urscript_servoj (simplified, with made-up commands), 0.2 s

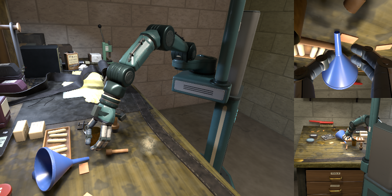R joints -58 -27 62 61 -5 25 -82, 194 670 62, 9 52 -85, -99 16 0, 22, tips 0 -19 122, 10 18 123, -10 18 123. Torso joints 653. Camera -163 968 414, 46 -79 -40, -85 -52 4
servoj([-1.0039, -0.4762, 1.0836, 1.0692, -0.0892, 0.4362, -1.4293])
rq_move(201)
set_thumb([0.000, -0.019, 0.122])
set_index([0.010, 0.018, 0.123])
set_middle([-0.010, 0.018, 0.123])
set_torso([0.653])

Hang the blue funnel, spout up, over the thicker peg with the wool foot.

servoj([-1.0647, -0.3795, 1.2194, 0.8577, -0.0656, 0.4595, -1.4573])
rq_move(198)
set_middle([-0.010, 0.019, 0.123])
